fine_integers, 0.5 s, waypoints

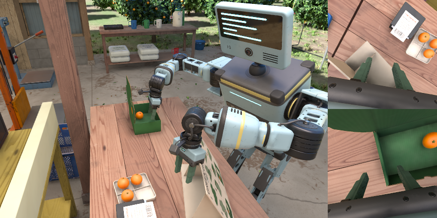R 377 -461 133, 17 -7 -98, -36 -93 1, 69. L 613 119 251, 17 1 -99, 1 -100 -1, 50. Base. Camera 1011 561 835, -51 -71 -48, -82 58 0
37668,-46062,13325,30377,-5576,2743,6931,61346,11897,25115,-31164,-78,-2671,4964,0,0,0

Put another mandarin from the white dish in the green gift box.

49159,-29613,11982,30416,-5571,2725,6931,61358,11900,25100,-31177,-77,-2669,4964,0,-4,0
